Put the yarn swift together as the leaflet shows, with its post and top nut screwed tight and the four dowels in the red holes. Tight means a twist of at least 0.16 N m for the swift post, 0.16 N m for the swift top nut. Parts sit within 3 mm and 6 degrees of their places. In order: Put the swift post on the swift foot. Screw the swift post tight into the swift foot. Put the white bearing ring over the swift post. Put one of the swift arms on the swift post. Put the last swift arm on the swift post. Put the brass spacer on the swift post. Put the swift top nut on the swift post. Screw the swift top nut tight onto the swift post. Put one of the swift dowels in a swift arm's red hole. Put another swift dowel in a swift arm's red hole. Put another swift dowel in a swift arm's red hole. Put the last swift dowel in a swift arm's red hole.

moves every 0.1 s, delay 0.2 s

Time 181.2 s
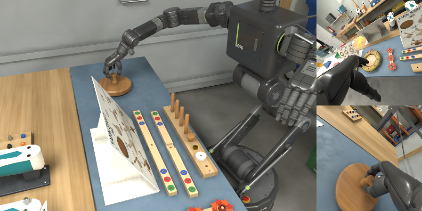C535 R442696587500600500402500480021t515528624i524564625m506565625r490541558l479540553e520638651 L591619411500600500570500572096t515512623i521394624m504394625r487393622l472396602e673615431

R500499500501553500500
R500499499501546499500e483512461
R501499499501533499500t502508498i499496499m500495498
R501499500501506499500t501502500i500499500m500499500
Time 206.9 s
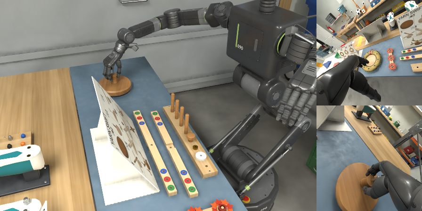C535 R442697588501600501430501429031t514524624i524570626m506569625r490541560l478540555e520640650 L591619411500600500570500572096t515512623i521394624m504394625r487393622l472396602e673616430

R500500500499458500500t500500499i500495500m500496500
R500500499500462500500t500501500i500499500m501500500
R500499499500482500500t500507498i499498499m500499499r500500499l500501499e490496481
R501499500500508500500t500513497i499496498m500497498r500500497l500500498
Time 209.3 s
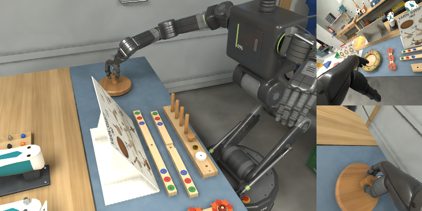C535 R441697587500600500414500551024t516527624i524565625m506567625r490541556l478542551e514648636 L591620410500600500570500572096t515512623i521394624m504394625r487393622l472396602e673615430

R500499501499449500500t500498500m500501500e512481526
R500499501499454500500i500502500r500500502l500499501
R500499500499458500500t500499500m501500500r500499504
R500499500499461500500i500501500m501501500l500498505
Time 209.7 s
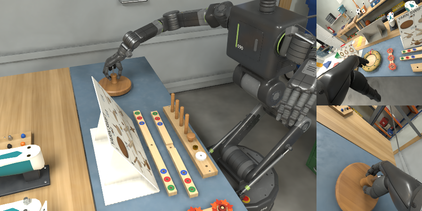C535 R442697588500600501402500479028t516525624i524568625m506569625r490541556l478542551e520641650 L591619411500600500570500572096t515512623i521394624m504394625r487393622l472396602e673615430

R499498500499462500500t500499500r500499506l500499504
R499499500499462500500t500502500i500498500m500498500r500500506l501499507
R500500500499460500500t500505500i500495500m500496500r500500505
R500500500500457500500i500495500m500496500
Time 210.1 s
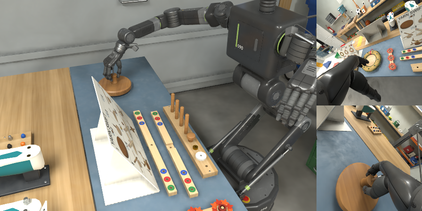C535 R442697588500600501429501429030t515524624i524570625m506570625r490540561l478540555e520639651 L591619411500600500570500572096t515512623i521394624m504394625r487393622l472396602e673615430

R500499500500458500500t499504500i500495500m500496500
R500499499500462500500t499499500i500495500m500501500
R500499499499473500500t499501500i500499500m499500500
R501499500500486500500t500507498i499498499m500498499r500500499l500500499
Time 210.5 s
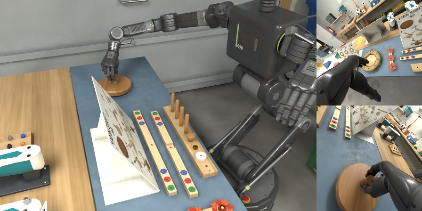C535 R442697588500600500480500402023t516527625i524565626m506566625r490540566l479539560e514643640 L591619411500600500570500572096t515512623i521394624m504394625r487393622l472396602e673615430

Rt500514497i499497499m500495499r500500497l500500497
Rt500514496i499495498m500494498l501500497
Rt500509498i500496499m500497499r500500497
R500499499500503500500r500500497l501501497
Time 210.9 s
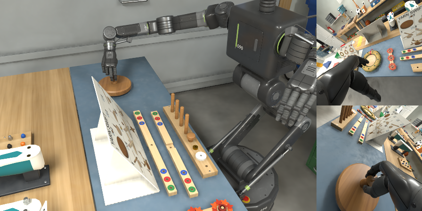C535 R442697588500600499505499400022t516527624i523563625m506565625r490540565l479539559e510643633 L591619410500600500570500572096t515512623i521394624m504394625r487393622l472396602e673615430

R499499499500513500500e507498515
R499499500501525501500m500497499r500500497l500500498
R500499501501536501500t500511497m500496499r500500497l500500498
R500499501500543500500t501510498m500497499l500500498
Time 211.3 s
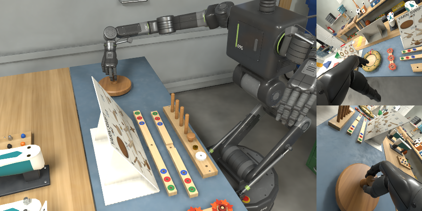C535 R442697588501600500498500400022t516527625i524562625m506565625r490540561l479540555e511643635 L591619411500600500570500572096t515512623i521394624m504394625r487393622l472396602e673615430

R500499500499543500500t502509498r500501498l500501498
R500499500499540501500r500501498
R500499500499538500500t502510497i499495498m500496498l500501499
R500500500500539500500m500495498r499501499l500501499e505503505
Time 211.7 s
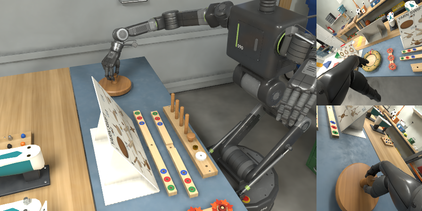C535 R442697588500600501445501416021t515528624i524563625m506565625r490540558l479540553e518640648 L591619411500600500570500572096t515512623i521394624m504394625r487393622l472396602e673615431

R500500500500540500500t503511497i498494498m499494498
R500499500500543500500r500502499
R500499500500548500500
R500499501500553500500m500494498
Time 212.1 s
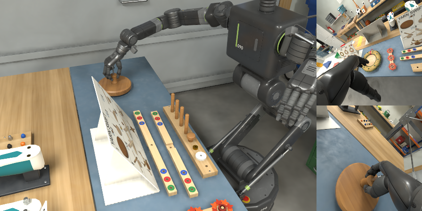C535 R442697587500600500410500457021t515529624i524563625m506566625r490541557l478542551e521640651 L591619411500600500570500572096t515512623i521394624m504394625r487393622l472396602e673615431

R500499501500554500500
R500499501501553499500
R500499501501546499500
R501499501501532499500t501508499i499495499m500496499
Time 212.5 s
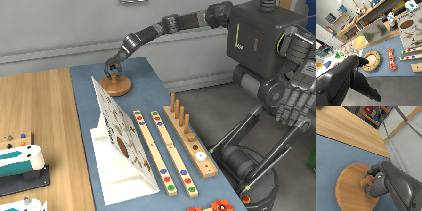C535 R441697587499600499404500526021t516529624i524564625m506565625r490543556l478542551e517647643 L591619410500600500570500572096t515512623i521394624m504394625r487393622l472396602e673615431

R501499501501505499500t500502500i500499500m500499500
R501499501501480499500t500499500i500501500m500501500e505492518
R502500501500460500500i500501500m500501500
R502500501499450500500t499498500i500502500m500502500
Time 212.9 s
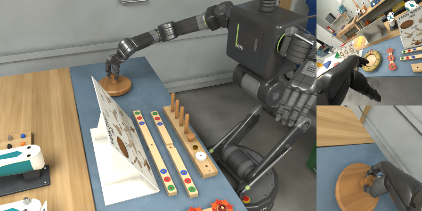C535 R441697587500600500423500564022t516528624i524564626m506566625r490543556l478542551e513651632 L591620410500600500570500572096t515512623i521394624m504394625r487393622l472396602e673615431

R501500501499446500500t499498500i500502500m500503500
R501499500500447500500t500497500i500502500
R500499500500452500500t500499500e508481520
R500499500499458500500t500499500i500502500r500499502l500499501
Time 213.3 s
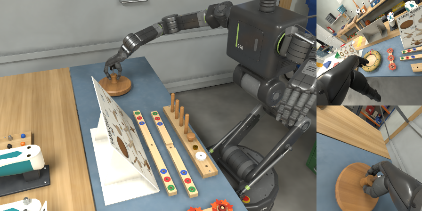C535 R442697588500600500400500505027t516526624i524567626m506568625r490543556l478542551e519645646 L591619411500600500570500572096t515512623i521394624m504394625r487393622l472396602e673615431

R499498501499461500500r500497503l500498504
R500499501499462500500t499499500r500498506l500499503
R499499500499462500500i500501500r500499504l501499505
R499499499499461500500t499505500i500494500m500495500r500500506l501499505
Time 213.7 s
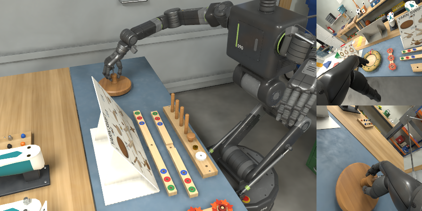C535 R442697588500600501416501445030t516524624i524569626m506569625r490541558l478540553e521640651 L591619411500600500570500572096t515512623i521394624m504394625r487393622l472396602e673615431

R499499500499459500500
R500500500499457500500t500505500i500494500m501495500
R501500499500460500500t500501500i500498500m501500500l500500501
R501500499500468500500t500505499i499496499m500498499
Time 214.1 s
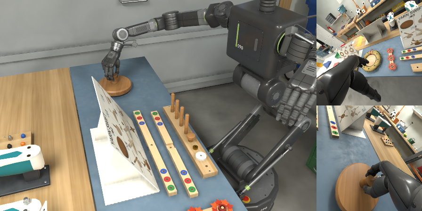C535 R442697588500600500458500409024t515527625i524565626m506566625r490540565l479539559e517642646 L591619411500600500570500572096t515512623i521394624m504394625r487393622l472396602e673615430

R500499500500492500500t500511497i499496498m499496498r500500498l500500498
R500499500501518501500t500514496i499494498m499495498r500500497l501500497
R500499501501535501500e518495536
R500498501500542501500t500509498i499497499m500498499r500500497l501501497
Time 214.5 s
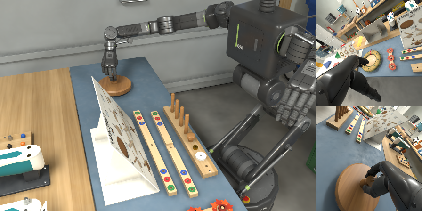C535 R442697587501600499497499400022t516526625i524563625m506565625r490540565l479539559e511644635 L591620410500600500570500572096t515512623i521394624m504394625r487393622l472396602e673615431

R500498500500543500500r500500497
R500499500500541500500l500500498
R500499500499538500500i499495499m500496499r500500497l500500498
R500499500499537500500t501510498m500495499l500500498
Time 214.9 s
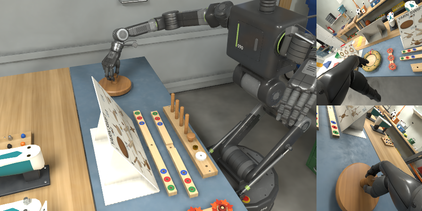C535 R442697588500600501445501416021t515528624i524563625m506566625r491540561l479540555e519641648 L591619411500600500570500572096t515512623i521394624m504394625r487393622l472396602e674615431

R500499500500538500500t502511497i499494498r499501497l500501498
R500499500500539500500m500494498
R499499501500545500500l500501499
R499499501500551500500m500493497r500501499l500501499
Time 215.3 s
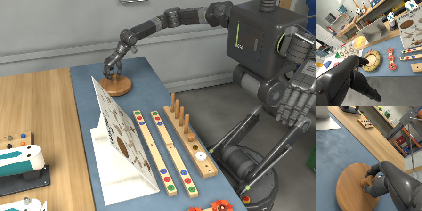C535 R442697587500600500410500456021t514529624i524563625m506566625r490540558l479540553e521639651 L591619411500600500570500572096t515512623i521394624m504394625r487393622l472396602e673615431

R499499502501554500500t503508498i499496499
R500499501501553500500t503507498m500494498r500502499l500501499
R500500502501547500500t504509498i499495499
R501500501501537500500t503508498i499495499m500496499
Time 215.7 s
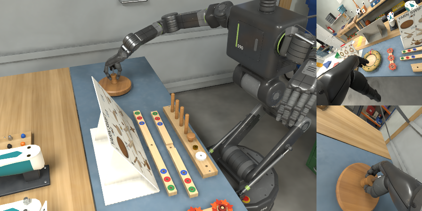C535 R442697587500600499403500523021t513529624i524563625m506566625r490541557l478541551e517645643 L591620410500600500570500572096t515512623i521394624m504394625r487393622l472396602e673615431

R501500500501511500500t501503500i500498500m500499500r500499500
R501500501500484500500t499500500i500501500m500501500
R501500501500463499500t500499500m500502500
R501500501500452499500t499498500i500502500m500502500e515483539
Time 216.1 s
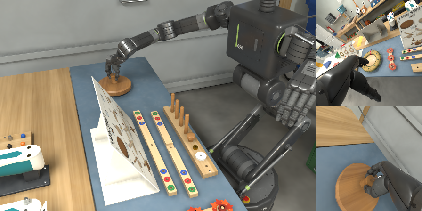C535 R441697587499600500424499566022t514528624i524564626m506566625r490542556l478542551e512650632 L591620410500600500570500572096t515512623i521394624m504394625r487393622l472396602e673615431

R501499500500446500500t500498500i500502500m500503500
R501499500499446500500t500497500i500503500
R501498500499449500500e510482523
R500498500499455500500i500502500r500500502l500499501
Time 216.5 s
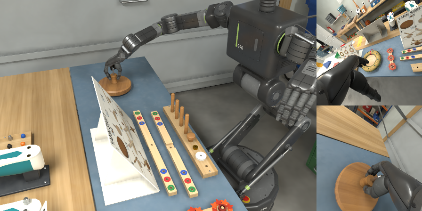C535 R442698588501600501400500510027t514526624i524567626m506568625r490542556l478542551e518644645 L591619411500600500570500572096t515512623i521394624m504394625r487393622l472396602e673615431

R499498500498460501500r500500504l501497503
R499499500498461501500t501500500r500501505l500499504
R499499500499462501500i499501500r500499506l500499503
R499498500499461500500t501505500i499494500m500496500r500499506l501499506
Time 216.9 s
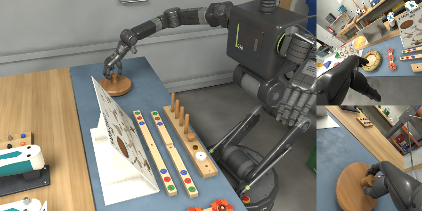C535 R442698587501600501415501447031t514524624i524569626m506570625r490541558l478541552e520639651 L591619411500600500570500572096t515512623i521394624m504394625r487393622l472396602e673616430

R499499500499458500500m500495500l501499505
R500499500500456500500t500505500i500493500m500495500
R500500499500459500500t500500499i500498499m500499500
R500499499500467500500t500505499i500497499m500499499
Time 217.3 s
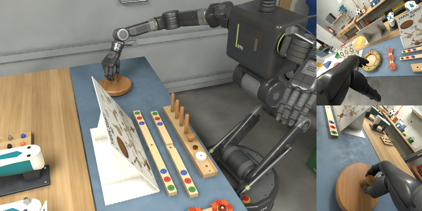C535 R442697588500600500457500410024t515527624i524566626m506567625r490541565l479539559e517641646 L591619411500600500570500572096t515512623i521394624m504394625r487393622l472396602e673616430

R500499500500490500500t500510497i499496498m500497498r500500497l500500498
R500499500500515500500t500514497i499495499m500495498l501500497e509497517
R500499501501534501500r500500497
R500498501500542501500t501511497i500496499m500497499r500500497l501501497
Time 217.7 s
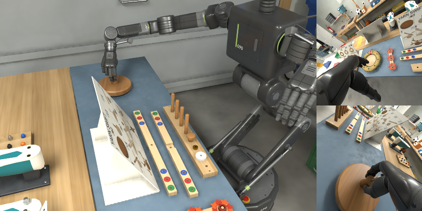C535 R442697587501600500497500400022t515526624i524563625m506565625r490541565l479539559e511643635 L591620410500600500570500572096t515512623i521394624m504394625r487393622l472396602e673616430

R500499500500542501500t503510498m500496499r500500497
R500499500500540500500r500500497l500500498
R500499499499538500500t505509498r500500497l500500498
R500499499499538500500t505510498i498495499m499495498l500500498e506502507
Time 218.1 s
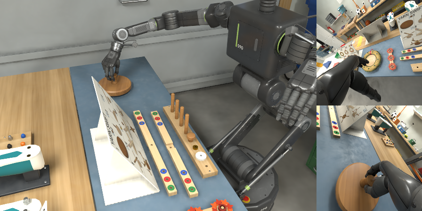C535 R442697588500600500447500415021t512529624i525564625m506566625r490541561l479540555e518640648 L591619411500600500570500572096t515512623i521394624m504394625r487393622l472396602e673615430

R500499499500541500500m499494498r500501498l500501498e505515499
R500500500500541500500t505511497e502522492
R499500502500539500500t503509498i499497499r499501498l500501499
R499500503501533500500t500506498i500499499l500501499
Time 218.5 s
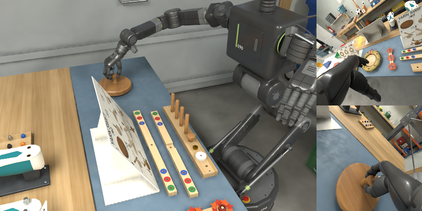C535 R442697587501600500410500456020t515529624i524562625m506566625r490541558l479540553e521641651 L591619411500600500570500572096t515512623i521394624m504394625r487393622l472396602e673615430

R499499503501520500500r499501499
R500499502501508500500t500508498i499497499m500493497r500502499
R500500502500502500500t500510498i499495499
hold
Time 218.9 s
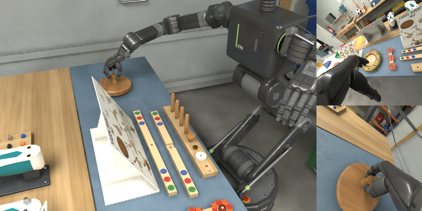C535 R442697587500600500400500499021t517529624i524563625m506566625r490542556l478541551e520647647 L591620410500600500570500572096t515512623i521394624m504394625r487393622l472396602e673615430

hold
Rt500505499i499498500m500497499
Rt500500499i499500500m500499500
Rt500499500i500501500m500501500
R500500501t500498500i500501500m500502500
Rt500498500i500502500m500502500
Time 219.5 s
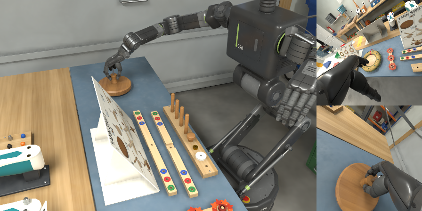C535 R442697587500600500400500501023t517528624i524564626m506566625r490543556l478541551e520647646 L591620410500600500570500572096t515512623i521394624m504394625r487393622l472396602e673615430

Rt500497500i500502500m500503500
Ri500503499m500501500
Rt500499500i500501499
Rt499499500i500502500r500498504l500499502
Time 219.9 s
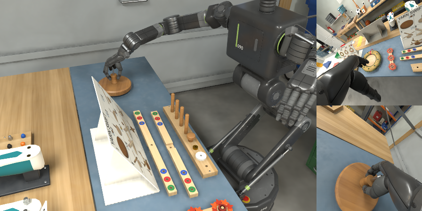C535 R442697588500600500400500501028t517525624i524567626m506569625r490543556l478541551e520647646 L591619411500600500570500572096t515512623i521394624m504394625r487393622l472396602e673615430

Ri500502500m500501500r500499503l500498505
Rt498499500r500498507l500499504
Rr500500504
Rt499504500i500496500m500495500r500499506l501499504
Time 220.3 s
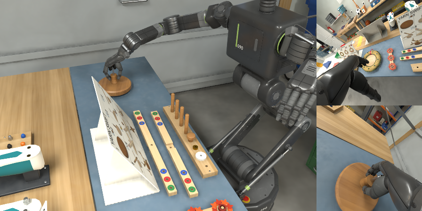C535 R442697588500600500400500501030t516524624i524569625m506570625r490542559l478540555e520647646 L591619411500600500570500572096t515512623i521394624m504394625r487393622l472396602e673615430

Rl501499504
Rt500504500i500496500m500495500
Rt500504500i500496500m501500500
Rt500499500i500496500
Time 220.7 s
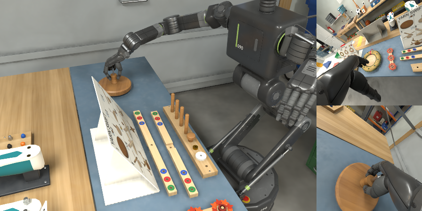C535 R442697587500600500400500501024t515527624i524566625m506566626r490540566l479539559e520647646 L591619410500600500570500572096t515512623i521394624m504394625r487393622l472396602e673615430

Rt500501500i499500500m500498499
Rt501513496i499495498m499492497r500500499l500500499
Rt502524492i498490496m499487495r500500497l501500497
R501499500500502500500t502524491i498489496
R500499500500507500500t502523492i498489497m500488495r500500497l501501497
R500499500500511500500t502523492m500487495r500500497l501500497
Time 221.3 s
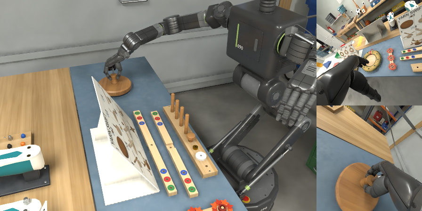C535 R442697587500600500400500501020t515529624i524564625m506565625r490540564l479539558e520647646 L591619410500600500570500572096t515512623i521394624m504394625r487393622l472396602e673615430

R500499501500512500500t504527490i498487496m499485494r500500497l500500498
R500499501500512500500t505530488i498486495m499483493r500500497l500500498
R500499501500513500500t507532486i498485494m499482492r500500497l500500498
R500499501500513500500i498486495l500501498
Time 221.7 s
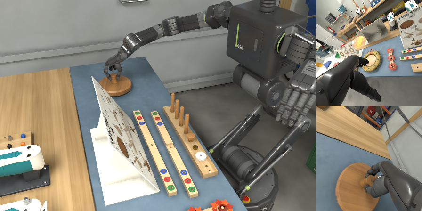C535 R442697587500600499401500515020t512530624i524563625m506566625r490540561l479539554e519649644 L591620410500600500570500572096t515512623i521394624m504394625r487393622l472396602e673615430

R500499501500512500500r500501498
R500499501500512500500t509532486l500501499
R500499502501513500500
R500499502501513500500t510532486r499501499l500501499
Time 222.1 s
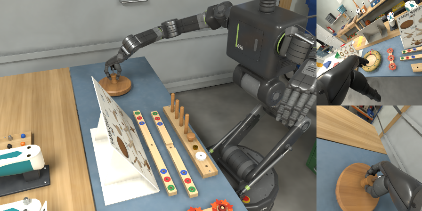C535 R441697587500600499405500532019t511530623i525562624m508566625r490541558l479540552e518651641 L591620410500600500570500572096t515512623i521394624m504394625r487393622l472396602e673615430

R500499502500512500500
R500499502500512500500
R500499502500513500500t512532486m498481491r500501499
R500499502500513499500
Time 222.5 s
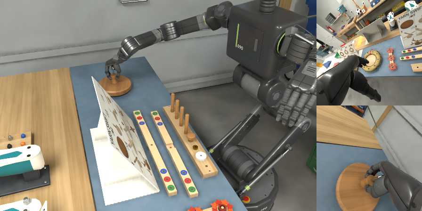C535 R441697587499600500412500547019t511530623i525562624m508566625r490542557l478541551e516653636 L591620410500600500570500572096t515512623i521394624m504394625r487393622l472396602e673615430

R501499502500513499500
R501499502500513500500t513532486i496487495m498480491
R501499502500513500500
R501499502500511500500t514532486
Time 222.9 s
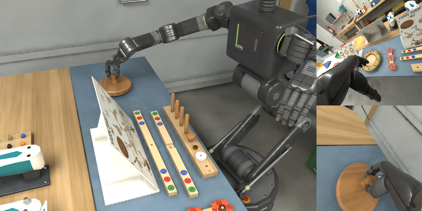C535 R441697587500600500421500562018t511530623i525561624m507566625r490542556l478541551e514654632 L591620410500600500570500572096t515512623i521394624m504394625r487393622l472396602e673615430

hold
hold
Rt511525491i497490497m498485494
Rt504509498i499496499m499495498
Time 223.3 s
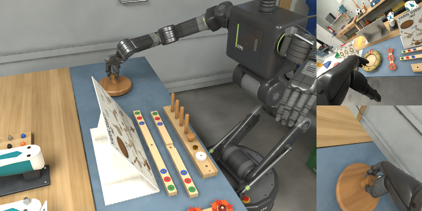C535 R441697587499600500429500570019t512530623i524562625m507566625r490542556l478541551e513655628 L591620410500600500570500572096t515512623i521394624m504394625r487393622l472396602e673615430

Rt499500500i500501500m501500500
Rt499499500m501501500
Rt499499500i500501500m501502500
Rt499499500i500501500m500502500
Rt500494500i500505500m500505500r500499501l500499501
Rt502489500i500512500m499508500r500497503l501498503
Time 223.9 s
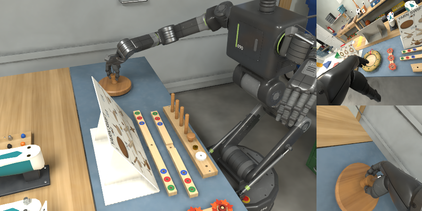C535 R441697587499600500429500571024t511527624i525565625m507568625r490542556l478541551e513655628 L591620410500600500570500572096t515512623i521394624m504394625r487393622l472396602e673615430

Rt503491500i499511500m499506500r500498506l500498505
Rt503496500i499505500
Rt502500500r500500503l500500502
Rr500500502l501500502
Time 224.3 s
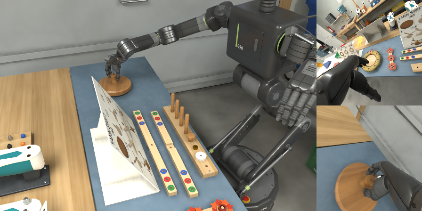C535 R442697588500600500429500571043t513518624i524576625m506575626r490540561l478539555e513655628 L591620410500600500570500572096t515512623i521394624m504394625r487393622l472396602e673615430

R500498501r500500502
R500487501r500500502
R500473501r500500502l500500502e495488502
R500459500r500500502e492483501
R500452500e491481499
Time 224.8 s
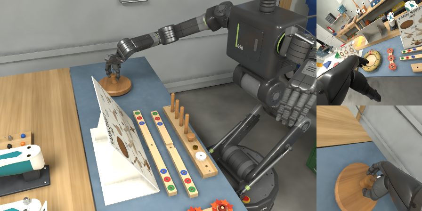C535 R442696588500600500429500571042t515518624i524575625m506576626r490540564l479539557e513654628 L591620410500600500570500572096t515512623i521394624m504394625r487393622l472396602e673615430

R500456500
R500467501
R500483500
R500493501
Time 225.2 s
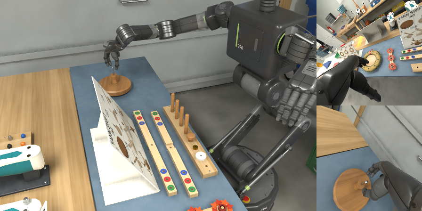C535 R441678588499600500429500571042t515518624i524575625m506576626r490540566l478539559e510647629 L591619410500600500570500572096t515512623i521394624m504394625r487393622l472396602e673615431

hold
hold
R500500500t500499501i499502501m500499499
Rt500493502i498509502m499490495
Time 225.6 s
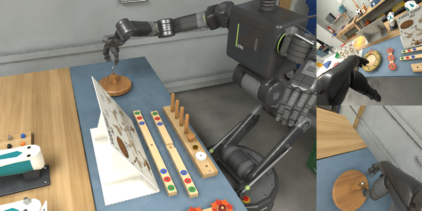C535 R441674588500600500429500571042t515518624i524575625m506576626r490540566l478539559e509646628 L591620410500600500570500572096t515512623i521394624m504394625r487393622l472396602e673615431

Rt500482501i495519501m499477480
Rt501475499i495524499m500471462
Rt501478497i494520496m501480457
Rt500487497i496511497m501492475
Rm500499489
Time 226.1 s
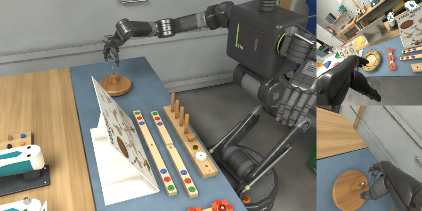C535 R441674587500600500429500571057t515501626i519595627m505551603r490540566l478539559e509646628 L591620410500600500570500572096t515512623i521394624m504394625r487393622l472396602e673615431

Rm500500496
hold
hold
R508500490500496500500t500501500i499499500
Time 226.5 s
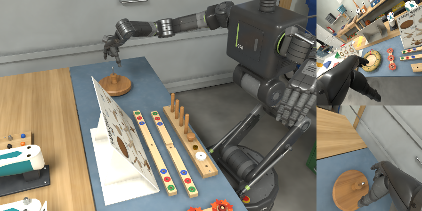C535 R441674587500600500429500571072t515488623i516606624m506543576r490540566l478539559e509646628 L591619410500600500570500572096t515512623i521394624m504394625r487393622l472396602e673615431

R517500478500491500500t500503501i499497501
R527500466500486500500i500497501
R533500459500483500500t500504501i500496501
R535501455500482500500e499506490
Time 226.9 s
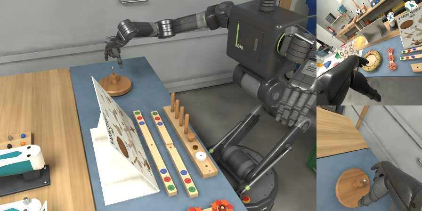C535 R445674583500600500425500566070t515489623i515605624m506543574r490540566l478539559e510647628 L591619410500600500570500572096t515512623i521394624m504394625r487393622l472396602e673615431

R535501454500482499500t500503501i500497501
R534500455500482499500t500502500
R535501454500482499500t500503500i500496500
R535501454499482500500t500504501i500495501
